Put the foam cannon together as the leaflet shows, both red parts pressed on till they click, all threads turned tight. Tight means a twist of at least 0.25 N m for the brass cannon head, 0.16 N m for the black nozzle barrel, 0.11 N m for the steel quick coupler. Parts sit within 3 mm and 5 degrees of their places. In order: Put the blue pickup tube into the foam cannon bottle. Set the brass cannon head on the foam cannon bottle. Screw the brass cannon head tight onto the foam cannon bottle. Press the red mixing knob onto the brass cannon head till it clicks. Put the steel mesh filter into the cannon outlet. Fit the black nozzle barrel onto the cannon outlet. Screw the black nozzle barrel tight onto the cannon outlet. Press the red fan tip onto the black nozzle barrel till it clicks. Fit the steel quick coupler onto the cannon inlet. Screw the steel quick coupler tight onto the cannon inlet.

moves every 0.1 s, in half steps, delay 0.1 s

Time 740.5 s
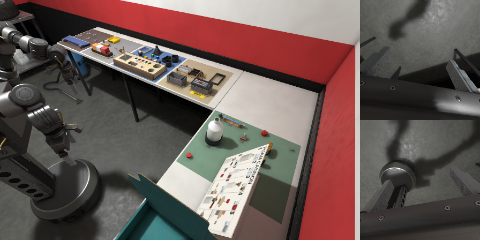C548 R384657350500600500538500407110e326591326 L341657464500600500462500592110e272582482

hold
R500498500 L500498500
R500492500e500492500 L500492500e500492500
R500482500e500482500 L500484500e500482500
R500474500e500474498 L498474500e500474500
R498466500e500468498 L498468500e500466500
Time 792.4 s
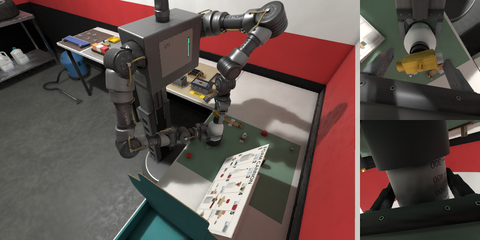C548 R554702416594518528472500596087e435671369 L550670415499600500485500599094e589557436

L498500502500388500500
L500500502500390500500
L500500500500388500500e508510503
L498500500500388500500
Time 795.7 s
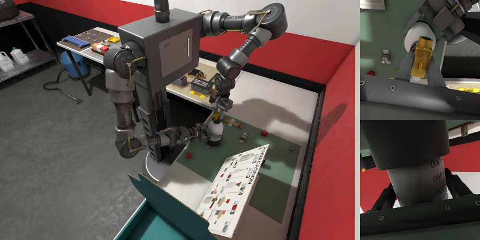C548 R554702416595517527472500596083e435671369 L550671415500600499430500571026e590559436

hold
R500500500500500500507
hold
R500500500500500500507 L500500500500504500500
L500500500500524500500
R500500502500500500507 L500500500500542500500
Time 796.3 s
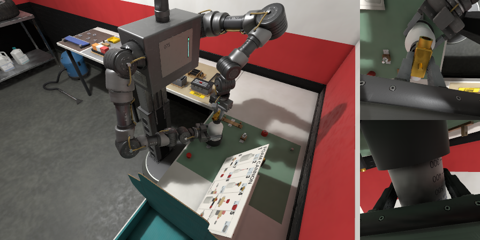C548 R554702416595517527472500596079e435671369 L550671415500600500431500573026e590559436

L500500500500534500500
R500500502500500500507
hold
hold
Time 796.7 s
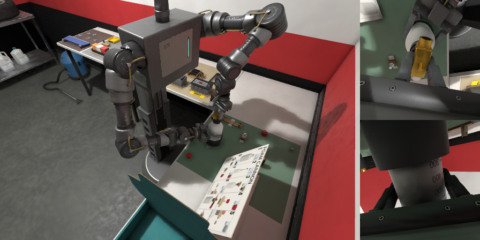C548 R554702416595517527473500596078e435671369 L550671415500600500446500584026e590559436

hold
R500500500498498500507 L498500500498524500500
R500500500498498500507 L498500500498544500500
R500500504500496502507 L498500502500542500500
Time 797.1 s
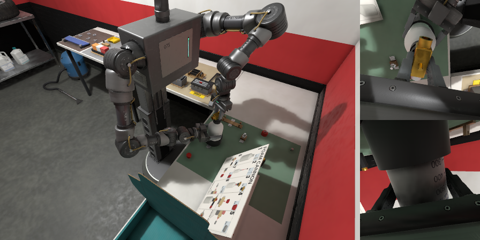C548 R554702416595517525475500597084e434672370 L550671415500600499451501587026e590559436

R502500502500496502507
L500500498500506502500
R502500500498498500507
hold
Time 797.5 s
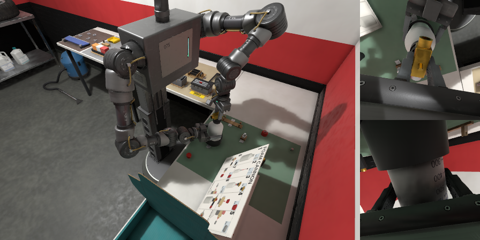C548 R554702416595517527473500596083e435671370 L550671415500600500465500594026e590559436

hold
hold
R500498500500500500507
hold
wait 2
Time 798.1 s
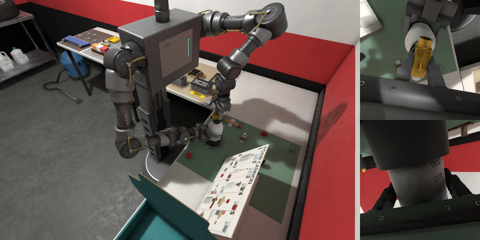C548 R554702416595518527472500596082e435671369 L550671415499600500465500594026e590559436

L498500500500522500500e494492498
R502498502500500500507 L498500500500542500500
R502498502498500500507 L498500500500536500500
R500498502498500500507
L498500500500504502500
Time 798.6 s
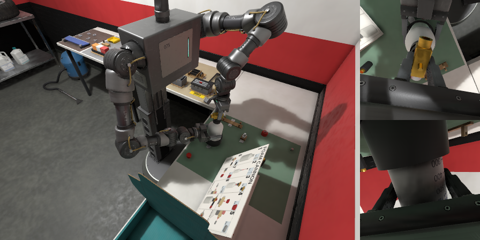C548 R554702416595518527473500596081e435671369 L550671415500600500483500599026e589558436

hold
R502500500500498498507
R502500500500498498507 L498500500
R500500500500498500507
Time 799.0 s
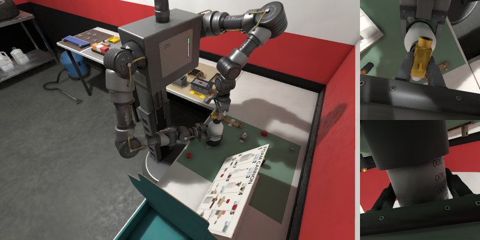C548 R554702416595518527473500596084e435671370 L550671415500600500485500599026e589558436

hold
hold
hold
L498500500500524502500
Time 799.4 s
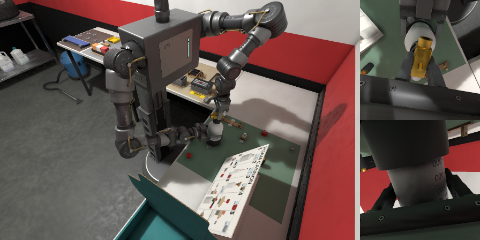C548 R554702416595517527472500596083e435671369 L550671415500600500485500599026e589558436

R502498500500500500507 L498500500500544502500
R502498502 L498500502500538502500
hold
L498500502
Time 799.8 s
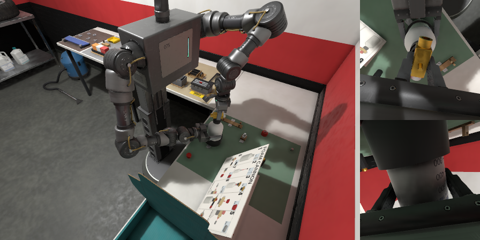C548 R554702416595518526474500597083e434672370 L550671415500600500504500600026e589557436

R502498502500496500507
hold
hold
R502500502498498500507
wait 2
R502500502500496500525
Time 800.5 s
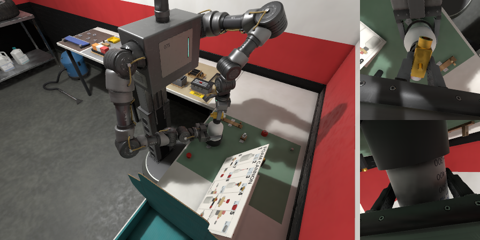C548 R554702416595518526474500596085e434672370 L550671415500600500505500600026e589557436

hold
R500500500
L500498500500500500500
hold
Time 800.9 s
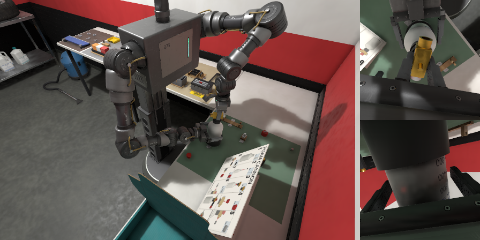C548 R554702416595518527472500596110e435671369 L550671415499600500506500600026e589558436

hold
L500500500500494500500
L500500500500464500500
L500500500500430500500e506502502
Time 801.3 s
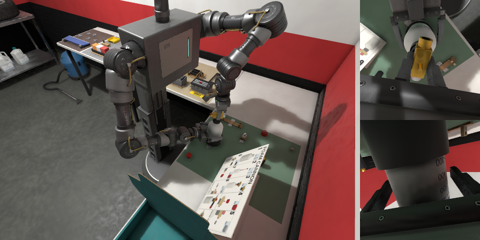C548 R554701416594518528472500596110e435671369 L550671415499600500503500600026e589558436

L500500500500410500500
L500500502500406500500
L500500500500408500500
L500500500500408500500e506504502
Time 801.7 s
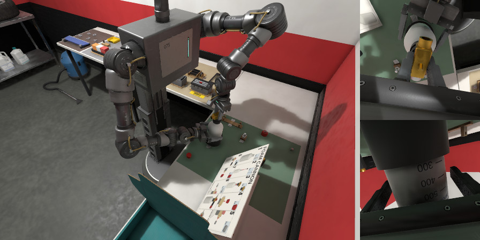C548 R554701416594518528472500596110e435671369 L550671415499600499445500584026e590559436

L500500500500406500500
L500500502500412500500
L500500500500442500500
hold
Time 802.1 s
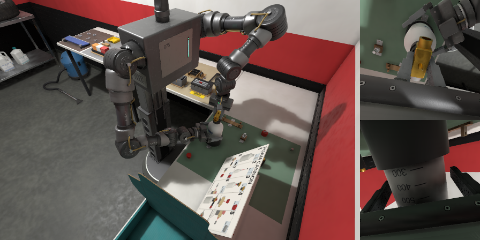C548 R554701416594518528472500596110e435671369 L550671415500600499409500543026e591560437

hold
hold
R500500500500500500497
hold
hold
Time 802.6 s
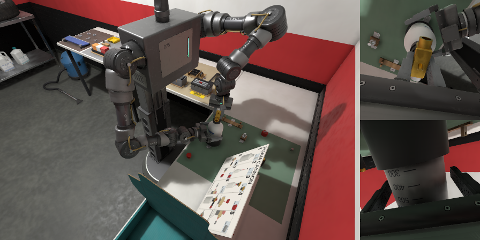C548 R554701416594518528472500596109e435671369 L550671415500600499406500533026e591561437

R500500500500500500497
hold
R500500500500500500497
hold
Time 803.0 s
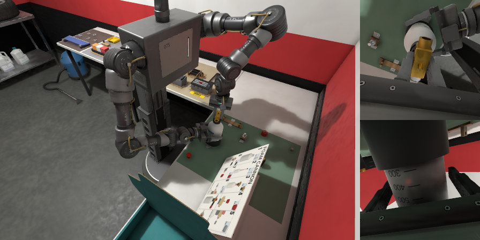C548 R554701416594518528472500596101e435671369 L550671415499600499406500533026e591561437

R500500500500500500497
hold
R500500500500500500497
hold
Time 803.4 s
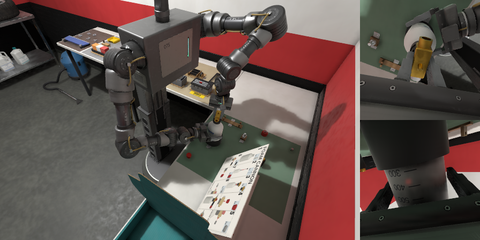C548 R554702416594518528472500596095e435671369 L550671415499600499406500533026e591561437

R500500500500500500497
hold
R500500500500500500497
hold
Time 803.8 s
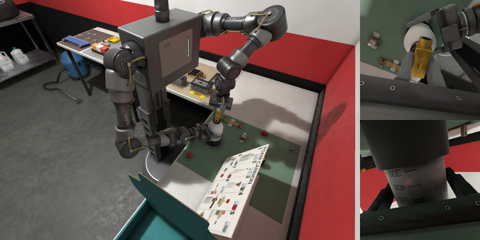C548 R554702416594518528472500596089e435671369 L550671415499600499406500533026e591561437

R500500500500500500497
hold
R500500502500500500497
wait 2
L500498500500508500500
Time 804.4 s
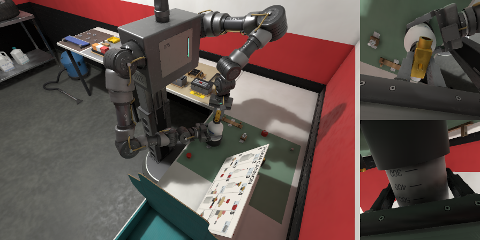C548 R554702416594518528472500596087e435671369 L550671415500600499406500533026e591561437

L500498498500522500500
L500498500500536500500
R500500502498498500500 L498498500500542500500e494492498
L496498500500536502500
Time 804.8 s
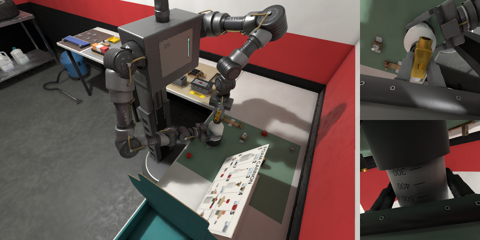C548 R554702416595517526473500596087e435671370 L550671415500600500411500546026e591561437

L498498500500524502500
hold
L500498500
hold
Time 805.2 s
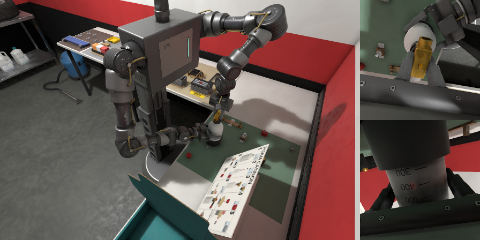C548 R554702416595518525474500597087e434672370 L550671415499600500417500556026e591560436

hold
R500498502498494500523
hold
hold
hold
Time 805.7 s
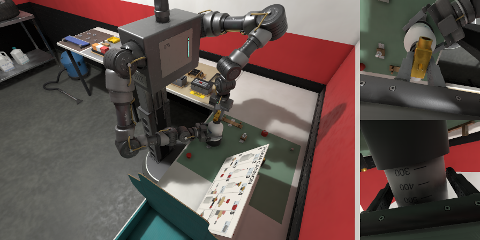C548 R554701416595518527473500596110e435671369 L550671415499600500418500558026e591560436

hold
R498500500500500500500
hold
hold
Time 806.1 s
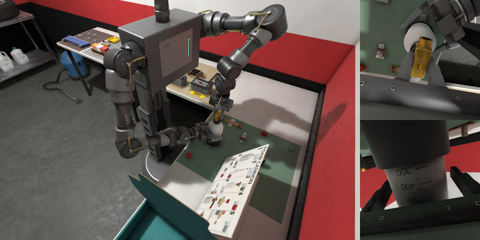C548 R554701416595518527472500596110e435671369 L550671415499600500418500558026e591560436

R500500500 L500498500500482500500
L500498500500452500500
L500498500500444500500
L500498502500464500500
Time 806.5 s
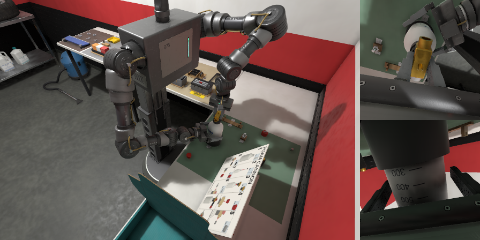C548 R554701416595518527472500596110e435671369 L550671415499600499407500536026e591561437

hold
hold
hold
hold
hold
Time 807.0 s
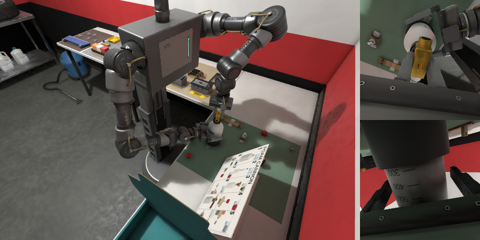C548 R554701416595518527472500596110e435671369 L550671415500600499405500531026e592561437

L498496500
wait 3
L500498502500500500516
hold
hold
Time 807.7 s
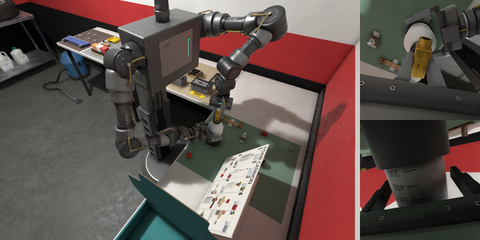C548 R554701416595518527472500596110e435671369 L550671415499600499405500531026e592561437

hold
hold
hold
R496500500 L500494500
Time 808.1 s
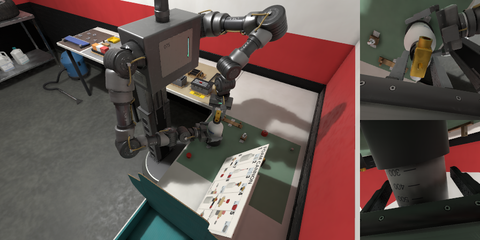C548 R554701416595518527472500596110e435671369 L550671415499600499405500531042e592561437

R486498497 L500486500e494480501
R471494492 L502470500
R453490486 L502452502
R439488485 L513440507
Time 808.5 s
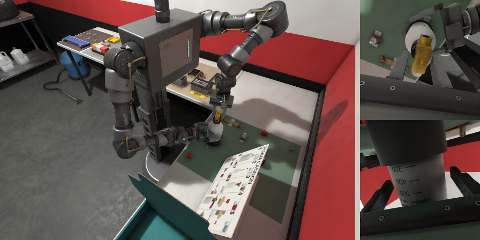C548 R550701415595518527472500596110e432670368 L550667415499600499405500531042e591557438

R433488486502500500500 L533436515
R435490505507498507500 L560446523
R443490531513494517500 L586458531
R452494568520490530497 L605476537e551478588
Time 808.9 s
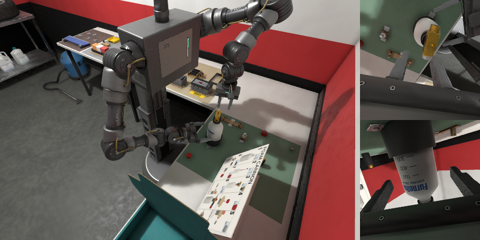C548 R537699414594520528472496596110e421667364 L558655418500600499405500531042e595548447

R460498597527490540500 L613492535502502498500e549492584
R460502615532488549500e523512512 L614506529e554520581
R458506615532488555497 L610518527e558544579
R459512607531488559500 L608524525500500500500e556552579
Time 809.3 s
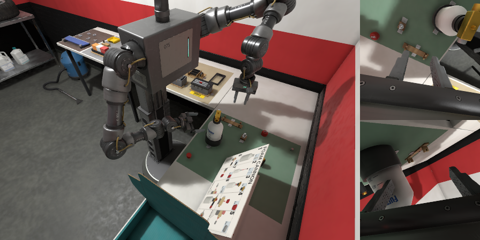C548 R527698436580542543470466589104e422668366 L583654425500600500405500532042e609549468

R458518597529490563497 L604524527e546550574
R460524573523492564500 L584518525498500500500
R458530547516494568497 L559510519
R461532509511496567500 L531502509
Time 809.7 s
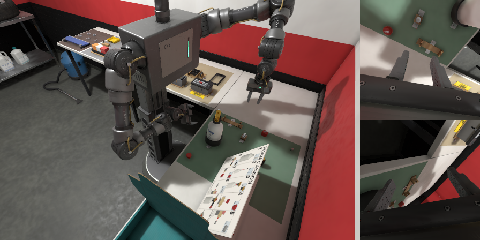C548 R520702452558560554484443581098e433669366 L600658430499600499405499532042e615556479

R466536471504498571497 L512500501
R473534434496502568500 L502500498
R484528404489504565497
R489520387483506561500
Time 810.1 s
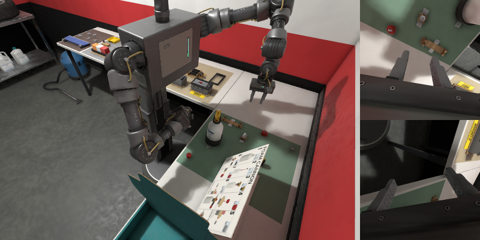C548 R514708445527579556511440579092e458662355 L602658430500600499405500532042e616557482

R496510377479508554497
R500502374478510548500e583402443
R503496370478510546497e585382441
R507490368476510542500e581376448
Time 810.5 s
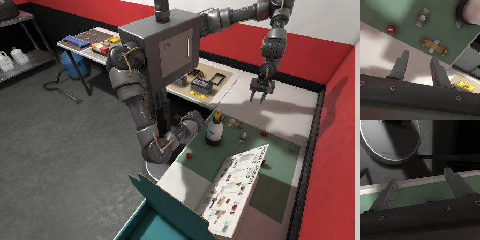C548 R513710421500590544535459584086e475646344 L602658431500600499405500532042e616557482

R511486370477512540497e569384464
R512482379477512536500e564390475
R510482382477512534497e563390487
R506490398480510528500e552416498
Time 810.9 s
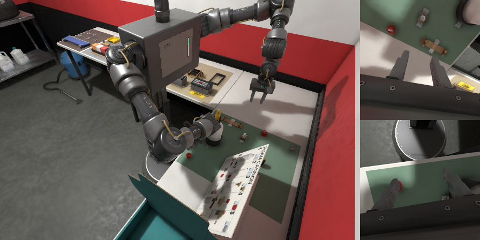C548 R514708396478593530549484585080e489623336 L602658430500600499405500532042e616557482

R500502424484508521497e534458507
R494514453489506515500
R492518481493502507497
R494518498
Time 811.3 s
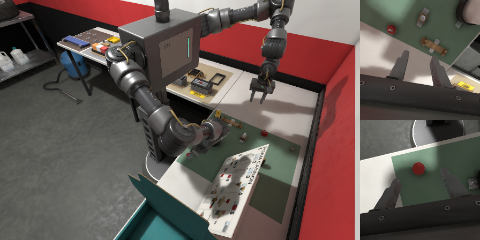C548 R514709382466591523555500583074e496613336 L602658430500600499405500532042e616557482

R496510502500500500497
R500502502500500500500
R500500502500500500497
hold
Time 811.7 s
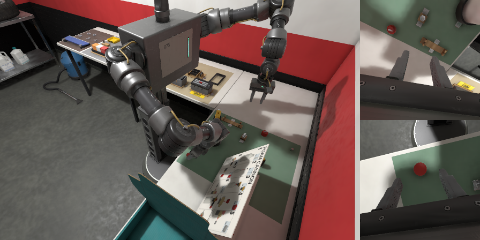C548 R514710382466591522555500583068e496614337 L602658430500600499405500532042e616557482

R500500500500500500497
hold
R500498500500500500497
hold
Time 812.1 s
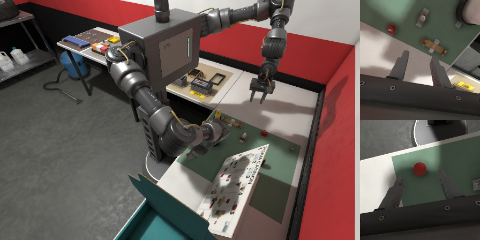C548 R514710382466591522555500583062e497614337 L602658430500600499405500532042e616557482

R500500500500500500497
hold
R498500500500500500497
hold
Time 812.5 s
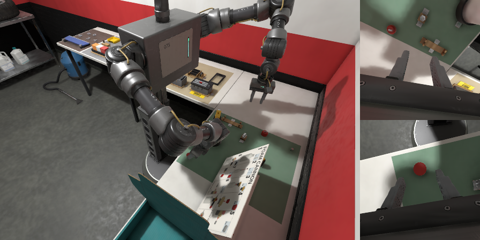C548 R514710382466591522555500583056e497614337 L602658430500600499405500532042e616557482

R500500500500500500486 L500500500
R498506502
R494516505
R487528509
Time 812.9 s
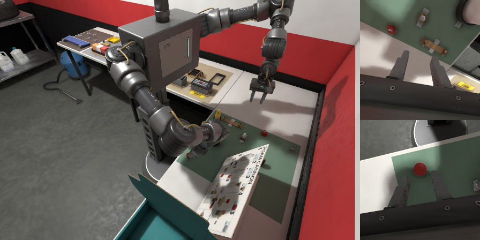C548 R513712383466591522555500583042e496615337 L602658430500600499405500532042e616557482

R485538511500500498500
R483540513
R485536511
R489524507
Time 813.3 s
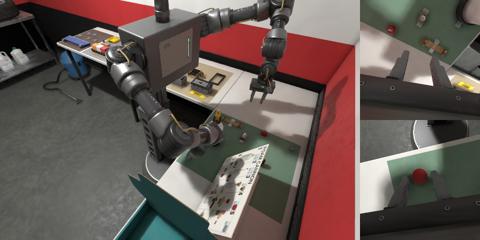C548 R510718385466591522555500583042e495619338 L602658430500600499405500532042e616557482

R496514504
hold
hold
hold
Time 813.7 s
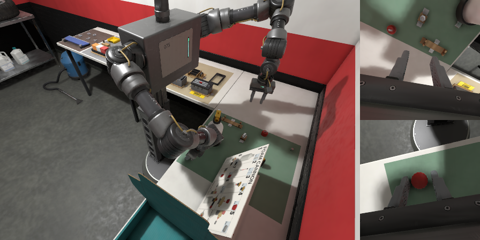C548 R510721385466591522555500583042e495622339 L602658430500600499405500532042e616557482

R498500500500500500460
R498500500500500500460
R500500500500500500462
hold
hold
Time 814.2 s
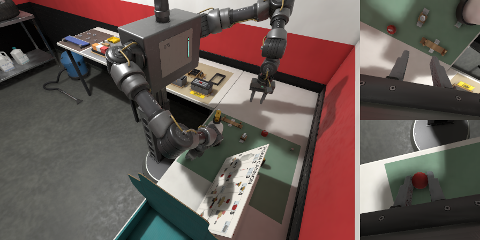C548 R509721385466591522555500583028e495622339 L602658430500600499405500532042e616557482

hold
R502488498
R508474499500502500500
R516448503498506500500
R523426514498510500500e511452487
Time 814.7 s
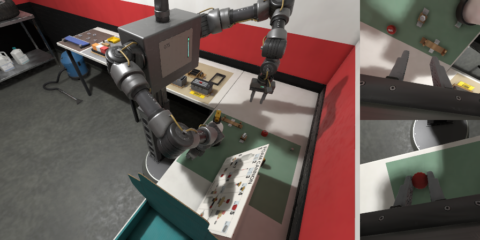C548 R511716385467592523557500582028e495619338 L602658430500600499405500532042e616557482

R528404528498518500500e523428488
R529394543498526500500e523424490
R530388551498532500500e521430494
R532386553498536500500e518422496
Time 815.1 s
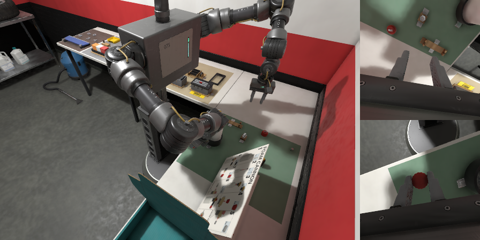C548 R517695393472592526569501572028e499604336 L602658430500600499405500532042e616557482

R534386549498538502500e518422499
R540386549500540502500e514428501
R546390548502540500500e512436503
R556394549504538500500
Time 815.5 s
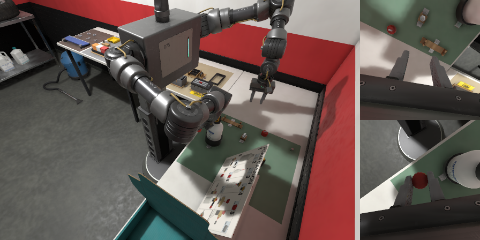C548 R524676401478593531584502554028e502593336 L602658430500600499405500532042e616557482

R566398546504536500500
R574408546504534500500
R581420543504530498500
R581438539504526498500
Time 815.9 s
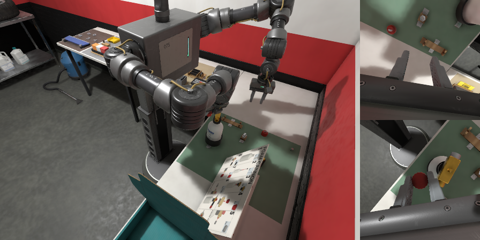C548 R537656410487592537595501531028e506581339 L602658430500600499405500532042e616557482

R564472527502518498500
R543500518502512500500
R521518508
R508522503500502498500
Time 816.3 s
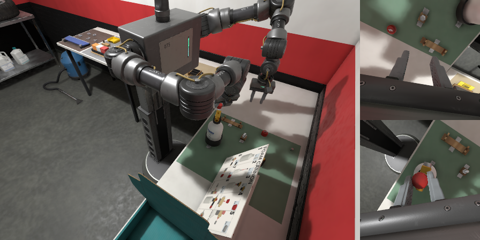C548 R549651416491591540598501520028e511578345 L602658431500600499405500532042e616557482

hold
R498506500
hold
hold
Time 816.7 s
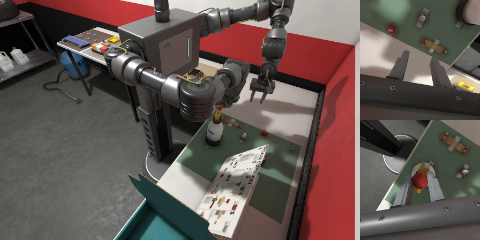C548 R549653416492592540598500520028e512580345 L602658430500600499405500532042e616557482

R500504498
R498508498
R498516498
R498522500502500500500
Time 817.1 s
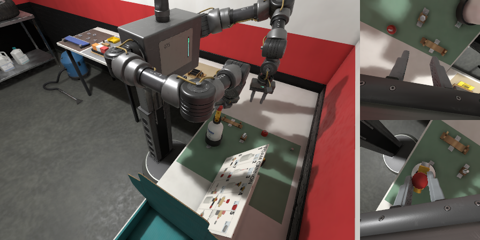C548 R549655416492592539598500520028e512581345 L602658430500600499405500532042e616557482

R498524500
R498522500
R500520500
R500520500
